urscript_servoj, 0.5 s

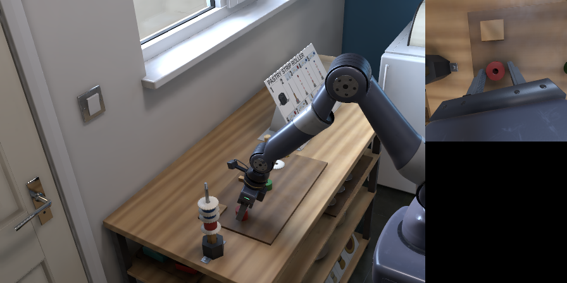R joints -13 46 90 1 24 -2, 577 122 39, 33 8 -94, 25 -97 0, 51. Torso joints 482. Base. Camera -26 1044 984, 51 -68 -53, -83 -55 -9
servoj([-0.2274, 0.8048, 1.5650, 0.0176, 0.4234, -0.0429])
rq_move(137)
set_torso([0.482])
set_base([0.000, 0.000, 0.0000])

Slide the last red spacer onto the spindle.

servoj([-0.2286, 0.8167, 1.5632, 0.0160, 0.4130, -0.0407])
rq_move(230)
